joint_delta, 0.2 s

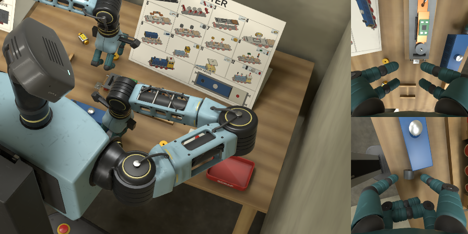R joints 84 32 -102 133 73 -75 107, 289 -29 48, 2 14 -99, 100 -8 1, 43, tips 19 -30 131, 19 30 131, -19 -19 81, -19 12 106. L joints 104 33 -107 103 -81 78 -102, 452 99 112, 0 0 -100, -98 -18 0, 35, tips 18 26 110, 19 -26 110, -19 -26 110, -19 26 110. Torso joints 676. Base. Camera -388 -540 1459, 48 24 -84, 52 -85 6

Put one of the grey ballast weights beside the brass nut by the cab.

R453612486555403619474499t500501499i500500500m500498503r500510487 Lt501501500i500500500m500500500r500500500 B500500500
